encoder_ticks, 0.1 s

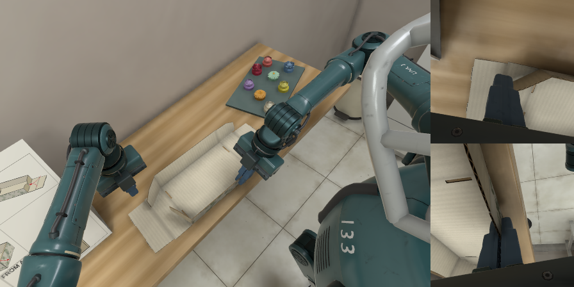R joints 80 40 -91 127 -112 64 1, 373 -27 855, 20 41 -89, -98 6 -19, 1. L joints 90 37 -88 83 90 -92 42, 533 194 900, 1 0 -100, -7 -100 0, 0. Torso joints 319. Base. Camera 142 222 1477, 47 -37 -80, -70 -70 -9
2957,2500,1015,3489,773,2773,2061,1,3078,2464,1044,2992,3071,1004,2531,0,319,0,0,2048

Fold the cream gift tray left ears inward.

2956,2498,1013,3486,774,2773,2059,0,3056,2464,1038,2991,3056,1025,2530,0,318,0,0,2048
